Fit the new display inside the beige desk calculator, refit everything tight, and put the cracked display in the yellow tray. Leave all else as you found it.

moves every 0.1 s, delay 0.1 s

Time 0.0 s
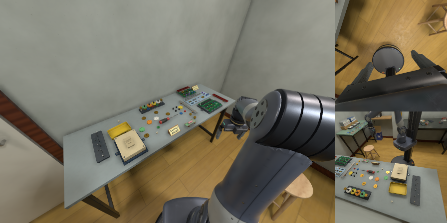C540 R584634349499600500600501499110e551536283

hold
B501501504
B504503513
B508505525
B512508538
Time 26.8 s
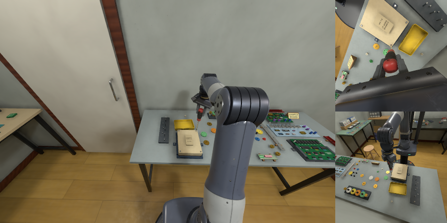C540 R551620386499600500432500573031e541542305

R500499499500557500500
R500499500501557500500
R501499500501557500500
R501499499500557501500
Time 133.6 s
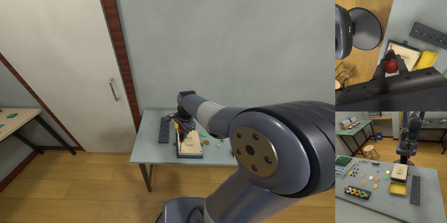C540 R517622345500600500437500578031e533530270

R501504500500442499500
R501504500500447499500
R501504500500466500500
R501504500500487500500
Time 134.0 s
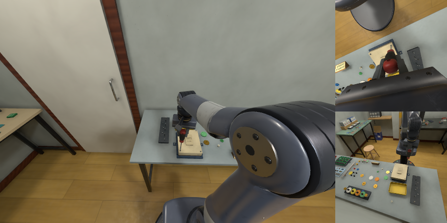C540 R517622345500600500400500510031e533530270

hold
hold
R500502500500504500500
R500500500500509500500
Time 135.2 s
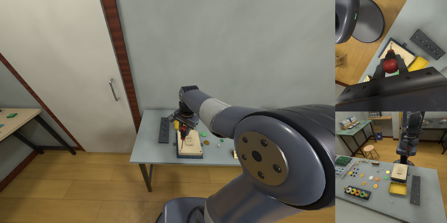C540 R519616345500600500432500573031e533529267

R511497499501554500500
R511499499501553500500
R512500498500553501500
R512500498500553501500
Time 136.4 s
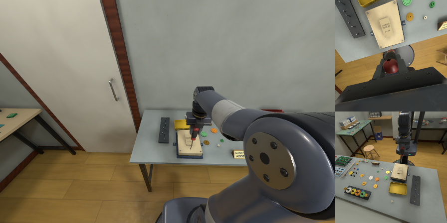C540 R533616344500600500599500487031e535529265

R511501499500554500500
R510501499500554500500
R510501499501553501500
R511500499501553501500
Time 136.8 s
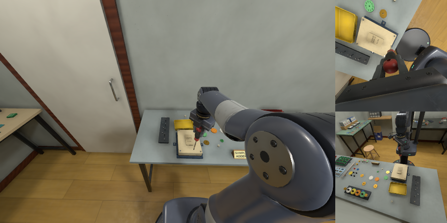C540 R538617343500600500558500419031e535529265

R511500499500554500500
R511500500500553500500
R511501500500554500500
R511501499500554500500
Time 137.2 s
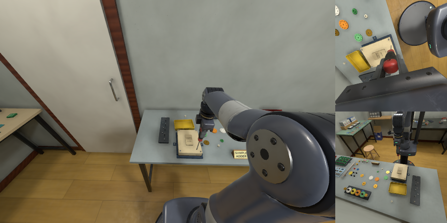C540 R542617343500600500481500402031e536529265

R510501499501553500500
R510500499501553500500
R511500499500551500500
R510501500500548501500
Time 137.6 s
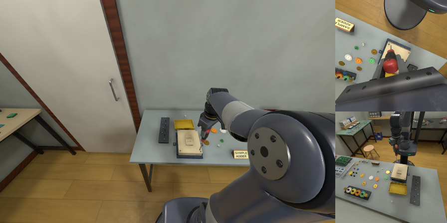C540 R547618343500600500415500447031e536529265

R507501500500536500500
R504500499500522500500
R502499499500511500500
hold
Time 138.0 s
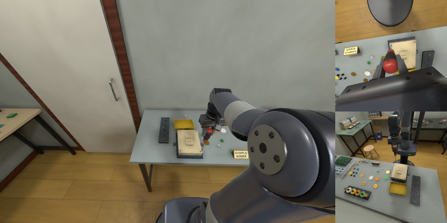C540 R549618343500600500400500491031e537529266

hold
R501500500
R501501500
R500506502
R499511503
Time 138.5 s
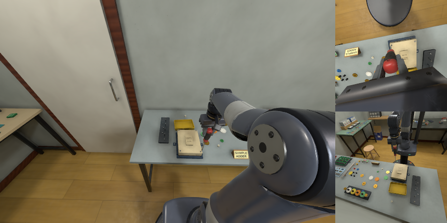C540 R550619343500600500400500492031e537529266

R499510503
R500507501
R500506499500495500500
R500506499500486500500
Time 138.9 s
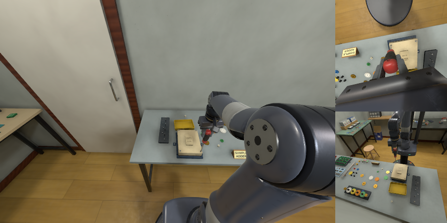C540 R549623344500600500400500491031e537529268

R501504499500468500500
R501504499500451500500
R501504499500443500500
R500504500500442499500
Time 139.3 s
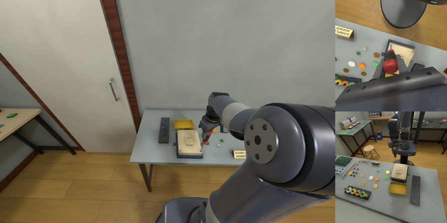C540 R549623344500600500420500440031e537529269

R500504500500442499500
R501504500500442500500
R501504500500443500500
R501504500500442500500
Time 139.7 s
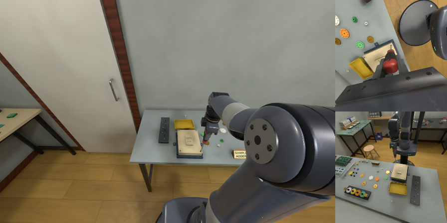C540 R550623344500600500495500400031e537529269

R501504500500442499500
R501504500500442499500
R501504500500441500500
R501504500500442500500
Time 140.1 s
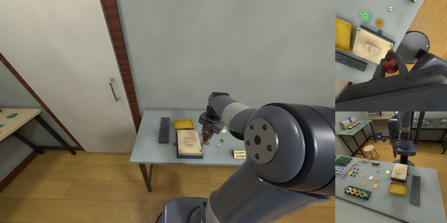C540 R550623344500600500573500432031e537529269

R500504500500442499500
R500504500500443499500
R500504500500442500500
R501504500500441500500
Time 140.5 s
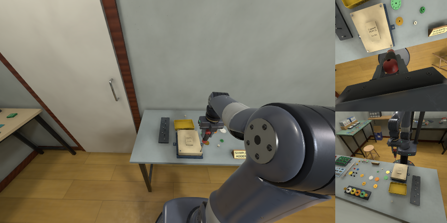C540 R550623344500600500599500513031e537529269

R500504500500442500500
R500504500500442499500
R500504500500442499500
R500504500500443500500
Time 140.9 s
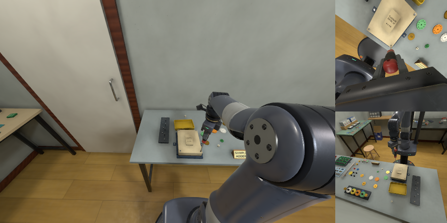C540 R549623344500600500553500585031e537529269

R500504500500442500500
R500504500500442500500
R500504500500442500500
R500504499500442500500
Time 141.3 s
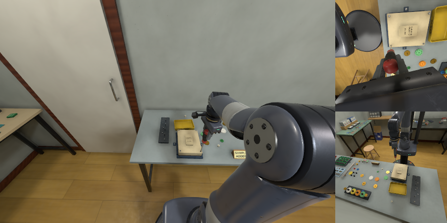C540 R549623344500600500469500595031e537530269

R500504499500442499500
R500504499500446499500
R500504500500466500500
R501504500500488500500
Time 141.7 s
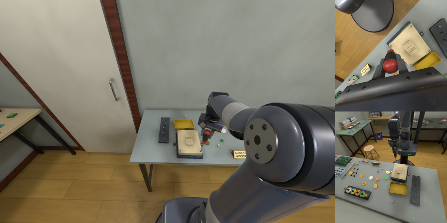C540 R549623344500600500410500544031e537529269

hold
hold
R500498499500505500500
R500493500501511500500
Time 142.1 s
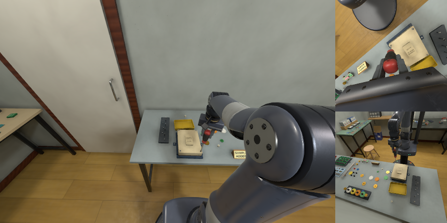C540 R549623344500600500409500540031e537529269

R500493500501519500500
R501496500500527500500
R501498500500539500500
R501499500500551501500
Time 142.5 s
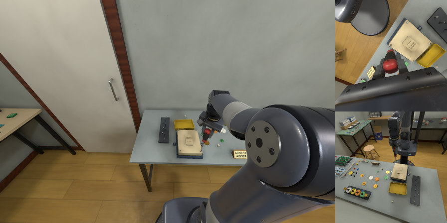C540 R549621344500600500428500569031e537529268

R500499499500556501500
R501500500500557500500
R501500500500557500500
R501500500500557501500
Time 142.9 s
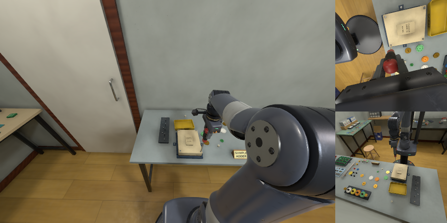C540 R550621344500600500504500600031e537529268

R501499499500557501500
R500499499500557500500
R500500499500558500500
R500500499501557500500
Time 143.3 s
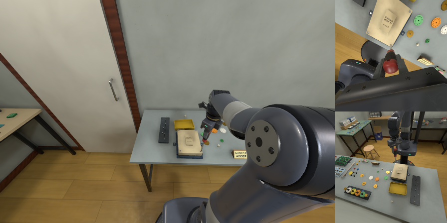C540 R550621344500600500579500561031e537529268

R501500499501557501500
R500499499500558501500
R500499500500557501500
R500500500500558500500
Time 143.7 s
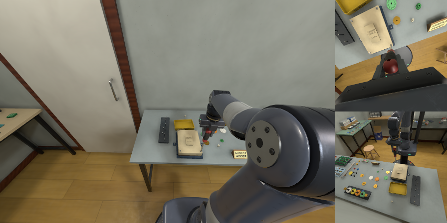C540 R550621344500600500598500479031e537529267

R500500499500557500500
R500499499500557501500
R500499499501557501500
R500500500501558500500
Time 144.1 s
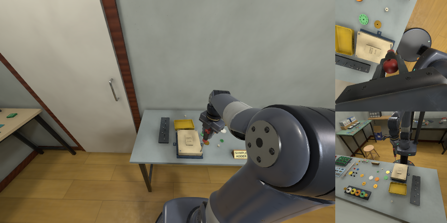C540 R549621344499600500547500412031e537529268

R500500500500558500500
R500500500500555501500
R500501500500541500500
R500503499500526500500
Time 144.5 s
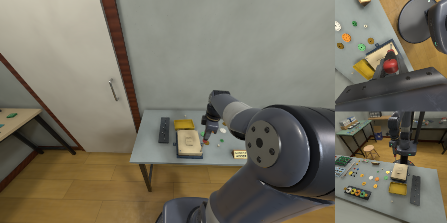C540 R549621344500600500467500406031e537529267

R500506499500510500500
R501508500500495500500
R501506500500473500500
R501504499500453500500
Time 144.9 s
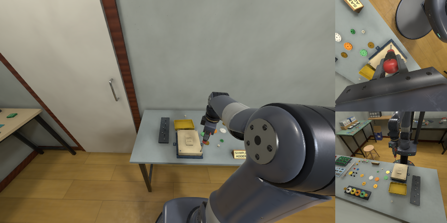C540 R549623344500600500462500407031e537529269

R501504499500444500500
R501504500500443499500
R500504500500443499500
R501504500500442499500
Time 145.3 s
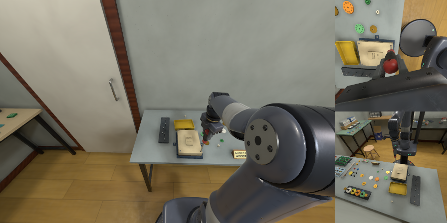C540 R549623344500600500542500409031e537529269

R501504500500441500500
R501504500500442500500
R500504500500442499500
R500504500500442499500
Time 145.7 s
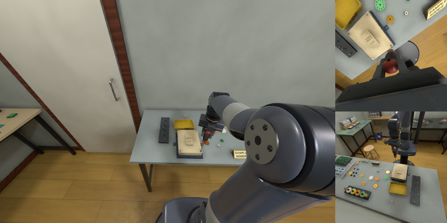C540 R550623344500600500596500473031e537529269

R501504501500443500500
R501504501500443500500
R500504500500442499500
R500504500500441499500
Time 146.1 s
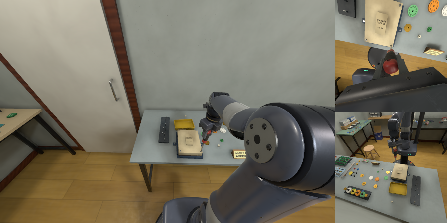C540 R550623344500600500583500555031e537529269

R500504500500442500500
R500504500500443500500
R500504500500442500500
R500504500500442500500
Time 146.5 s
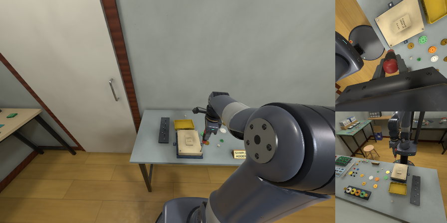C540 R549623344500600500512500599031e537529269

R500504500500442500500
R500504499500443500500
R500504499500442500500
R500504499500446500500
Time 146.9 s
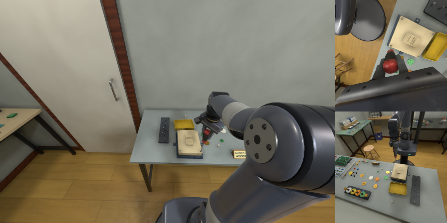C540 R549623344500600500431500573031e537529269

R500504500500467500500
R500504500500488500500
hold
hold
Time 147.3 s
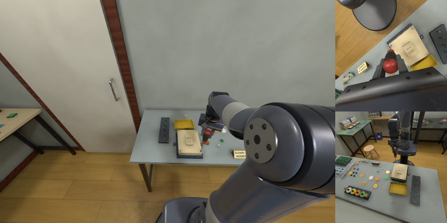C540 R549623344500600500408500540031e537529269

R500498500500504500500
R500493500501510500500
R501493500501518500500
R501496499500527500500
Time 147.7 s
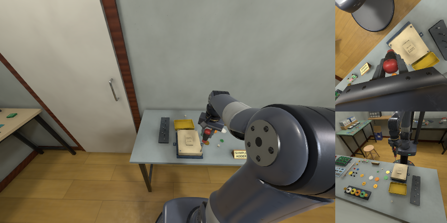C540 R549621344500600501413500550031e537529268

R501498500500540500500
R500499500500551501500
R501500500500555501500
R501500499500557500500
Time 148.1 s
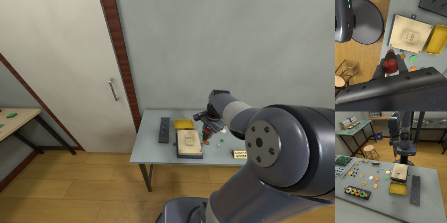C540 R549621344500600500462500592031e537529268

R501499499500557500500
R500499499500557501500
R501500500500557501500
R501500499500557500500
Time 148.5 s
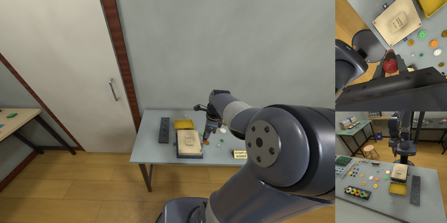C540 R550621344500600500545500589031e537529268

R500500499500558500500
R500499499501557500500
R500499499501557501500
R500500499500557501500
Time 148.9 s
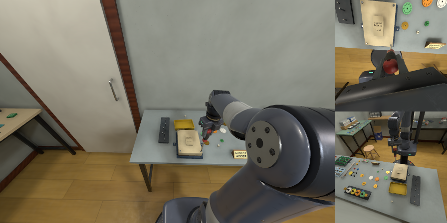C540 R550621344500600500597500523031e537529267

R500500500500558501500
R500500500500557500500
R500499499500557500500
R500499499500558501500
